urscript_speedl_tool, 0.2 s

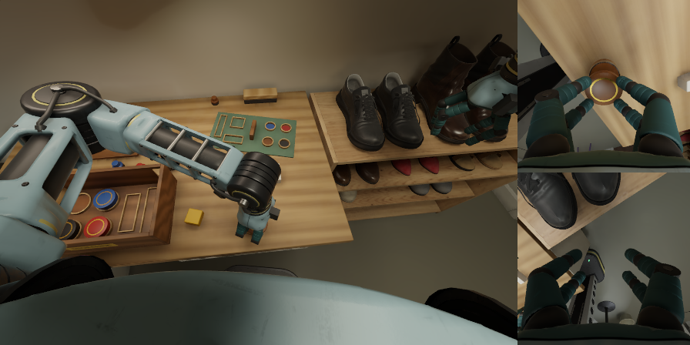R 450 355 319, 0 100 0, 92 0 -40, 57, tips 19 -37 130, 19 36 131, -19 36 131, -19 -36 131. L -6 495 145, 0 100 0, 38 -1 92, 32, tips 19 24 130, 19 -24 130, -19 -23 130, -19 23 130. Base. Camera 1351, 0 87 50, 100 0 0

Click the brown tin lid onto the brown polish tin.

speedl(in_tool([0.000, 0.000, 0.000, 0.00, 0.00, 0.00]), a=5) # right
rq_move(126) # right
set_thumb([0.000, 0.000, 0.000]) # right
set_index([0.000, 0.000, 0.000]) # right
set_middle([0.000, 0.000, 0.000]) # right
set_ring([0.000, 0.000, 0.000]) # right
speedl(in_tool([0.033, 0.002, 0.030, 0.05, -0.02, 0.00]), a=5) # left
rq_move(217) # left
set_thumb([0.000, 0.000, 0.000]) # left
set_index([0.000, 0.000, 0.000]) # left
set_middle([0.000, 0.000, 0.000]) # left
set_ring([0.000, 0.000, 0.000]) # left
set_base([0.000, 0.000, 0.00])
